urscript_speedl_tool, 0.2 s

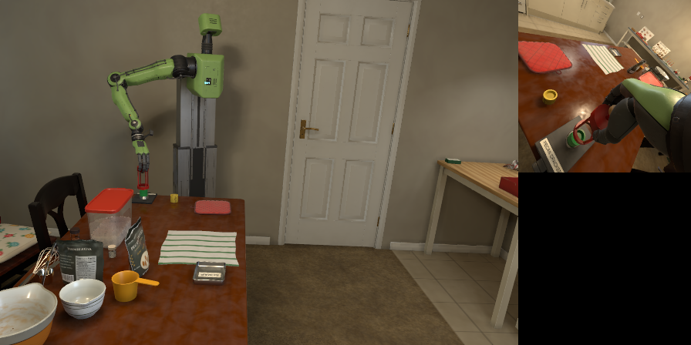R -560 587 2004, -2 100 -1, 49 0 -87, 51, tips 15 15 124, 21 80 126, 4 82 126, -12 76 121. Base. Camera 773, 2 28 96, 100 -6 0

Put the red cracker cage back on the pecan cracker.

speedl(in_tool([0.017, -0.038, 0.004, -0.03, 0.00, -0.80]), a=5)
rq_move(158)
set_thumb([0.000, 0.000, 0.000])
set_index([0.000, 0.000, 0.000])
set_middle([0.000, 0.000, 0.000])
set_ring([0.000, 0.000, 0.000])
set_base([0.000, 0.000, 0.00])
